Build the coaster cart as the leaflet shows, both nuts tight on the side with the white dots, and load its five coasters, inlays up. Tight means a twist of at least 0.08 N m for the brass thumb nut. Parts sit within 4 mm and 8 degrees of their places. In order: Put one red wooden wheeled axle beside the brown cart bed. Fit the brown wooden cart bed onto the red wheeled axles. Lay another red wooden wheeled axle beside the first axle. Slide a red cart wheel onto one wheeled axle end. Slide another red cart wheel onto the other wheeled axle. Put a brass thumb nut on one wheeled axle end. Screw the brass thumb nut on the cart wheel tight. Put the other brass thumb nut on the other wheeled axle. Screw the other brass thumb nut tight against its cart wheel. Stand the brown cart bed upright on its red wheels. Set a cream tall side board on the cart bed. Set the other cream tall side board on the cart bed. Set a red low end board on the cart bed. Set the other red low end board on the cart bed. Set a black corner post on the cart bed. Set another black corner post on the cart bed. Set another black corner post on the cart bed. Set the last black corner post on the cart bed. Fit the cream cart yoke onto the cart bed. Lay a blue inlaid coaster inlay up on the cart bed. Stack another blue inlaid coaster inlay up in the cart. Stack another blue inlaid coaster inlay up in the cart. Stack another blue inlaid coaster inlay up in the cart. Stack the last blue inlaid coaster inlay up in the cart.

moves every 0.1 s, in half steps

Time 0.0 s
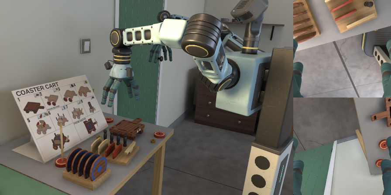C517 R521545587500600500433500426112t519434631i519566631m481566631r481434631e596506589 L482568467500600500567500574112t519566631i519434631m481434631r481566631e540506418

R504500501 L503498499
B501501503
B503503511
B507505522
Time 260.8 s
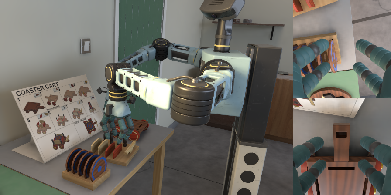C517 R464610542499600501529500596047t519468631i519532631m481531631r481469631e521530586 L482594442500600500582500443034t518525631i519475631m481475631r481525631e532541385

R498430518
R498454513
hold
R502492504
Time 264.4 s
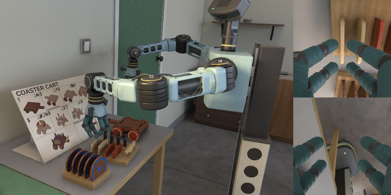C517 R482594604499600501554500584047t519468631i519532631m481531631r481469631e555525624 L455610480500600500596500471011t518514631i519487631m481486631r481514631e510549427

hold
L502516501
L503534502
L503544502
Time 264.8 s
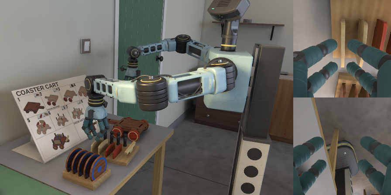C517 R482594604499600501554500584047t519468631i519532631m481531631r481469631e555525624 L455614480500600500596500471012t518514631i519486631m481486631r481514631e510550427

L503542502
L502528501
L503516499
hold
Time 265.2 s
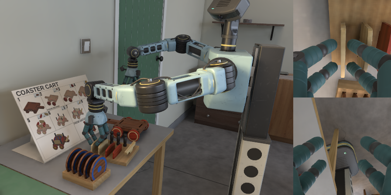C517 R482594604499600501554500584047t519468631i519532631m481531631r481469631e555525624 L455619480500600500596500471012t518514631i519486631m481486631r481514631e510552428

hold
hold
Lt500495500i500505500m500505500r500495500
hold
Lt500495500i500505500m500505500r500494500
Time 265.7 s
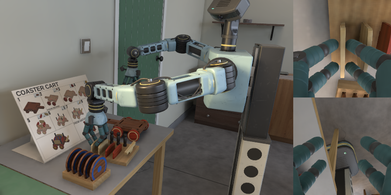C517 R482594604499600501554500584047t519468631i519532631m481531631r481469631e555525624 L455619480500600500596500471008t518512631i519488631m481488631r481513631e510552428

Lt500495500i500505500m500505500r500494500
Lt500499499i500502499m500501499r500498499
Lt500489494i500518491m500517491r500483491
Lt500479488i500532479m500532479r500469479
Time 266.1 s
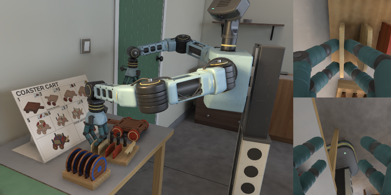C517 R482594604499600501554500584047t519468631i519532631m481531631r481469631e555525624 L455619480500600500596500471002t518509631i519491631m481491631r481509631e510552428

Lt500473482i500540468m500540468r500461468
Lm500539469r500462470
Li500538469
L503496499t500475484
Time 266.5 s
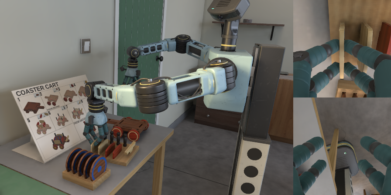C517 R482594604499600501554500584047t519468631i519532631m481531631r481469631e555525624 L455619480500600500596500471000t518507630i519492630m481492630r481507630e510552428

L503482499
L502462501500498500500
L504436505500494500500e494470501
Re496494495 L508418510500488500500e493466500
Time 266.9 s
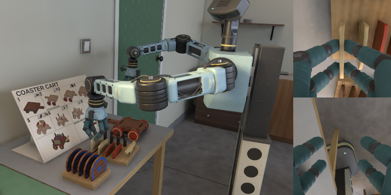C517 R482594604499600501554500584047t519468631i519532631m481531631r481469631e555525624 L455614480500600500596500472000t518507630i519492630m481492630r481507630e510550427

L514406519500474500500
L519402529500462500500
L526404541501456498500
L531412554501452498500
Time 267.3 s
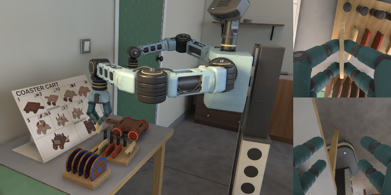C517 R482594604499600501554500584047t519468631i519532631m481531631r481469631e555524623 L458596486500600501600500495000t518507630i519492630m481492630r481507630e509544427

L538422566501452498500
L544432575498452499500
L547442582498452499500
L551452587500452500500
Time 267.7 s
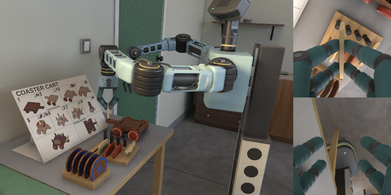C517 R482594604499600501554500584047t519468631i519532631m481531631r481469631e555524623 L465584499500600500597500524000t518507630i519492630m481492630r481507630e506540434

L553462590500452500500
L554472592500452500500
L554480592500452500500
L555488594503450499500
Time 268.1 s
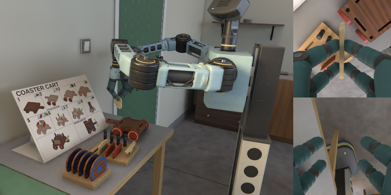C517 R482594604499600501554500584047t519468631i519532631m481531631r481469631e555524623 L473580513500600499588501547000t518507630i519492630m481492630r481507630e503538444

L555498594503450499500
L554508592502452501500
L552520588500452500500
L552532585500452500500e497502570
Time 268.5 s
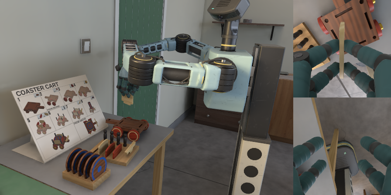C517 R482594604499600501554500584047t519468631i519532631m481531631r481469631e555524623 L483581531500600499568501573000t518507630i519492630m481492630r481507630e501537456

L546548579501452498500e499514567
L541562568502452501500e501524560
L532580553502452501500e503536543
L524590540502454501500
